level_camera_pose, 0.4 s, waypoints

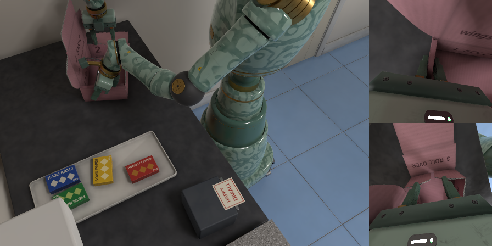R -299 803 970, 0 100 -1, 99 0 11, 56. L -309 850 741, -52 85 -8, -4 7 100, 15. Base. Camera 880, 0 81 59, 100 0 0
R425701492500600499599500511056 L423713435448585492496507600015 B500500500

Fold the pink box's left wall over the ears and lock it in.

R425702492501600499599499511056 L423713435441581495491499600032
